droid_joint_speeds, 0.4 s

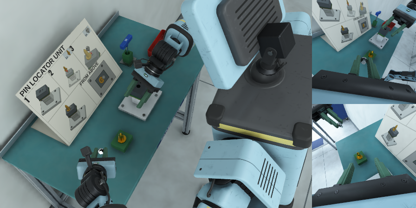R joints 78 36 -76 118 -119 49 14, 437 17 1018, 29 71 -65, 93 -38 -1, 60. L joints 59 78 -56 118 -67 38 -44, 439 257 1032, 37 -73 -57, -89 -45 -1, 21. Torso joints 493. Base. Camera 87 589 2023, 22 -49 -84, -91 -41 0

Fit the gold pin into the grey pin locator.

[-0.18, -0.45, -0.13, -0.30, -0.45, -0.04, 0.19, 0.45, 0.00, 0.00, 0.00, 0.00, 0.00, 0.00, 0.00, 1.00, -0.001, 0.000, 0.000, 0.000]
